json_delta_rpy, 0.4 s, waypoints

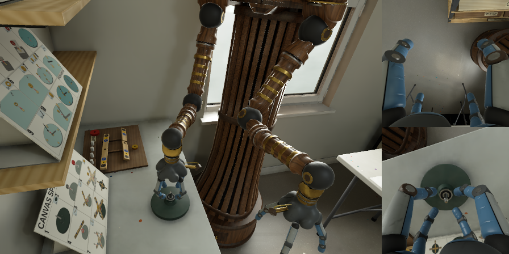R 654 -75 90, 1 0 -100, 97 -23 1, 63, tips 0 -42 178, 41 0 179, 0 41 179, -41 0 179. L 604 407 138, 0 0 -100, 0 -100 0, 195, tips 0 110 179, 110 0 179, 0 -110 179, -110 0 179. Base. Camera 1212 302 869, -74 -40 -55, -51 85 7

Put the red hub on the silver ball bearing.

{"right": {"position": {"x": -11.6, "y": -55.4, "z": 30.7}, "rotation": {"roll": 0.1, "pitch": 0.5, "yaw": -6.1}, "grip": 0.34, "thumb": {"thumb_x": 0.0, "thumb_y": -1.0, "thumb_z": -0.1}, "index": {"index_x": 1.6, "index_y": -0.1, "index_z": 0.0}, "middle": {"middle_x": 0.0, "middle_y": 1.8, "middle_z": 0.0}, "ring": {"ring_x": -1.9, "ring_y": 0.0, "ring_z": 0.1}}, "left": {"position": {"x": 0.2, "y": 0.3, "z": -0.3}, "rotation": {"roll": 0.0, "pitch": -0.1, "yaw": 0.0}}, "base": {"forward": 0.0, "left": -0.1, "turn_left": 0.0}}
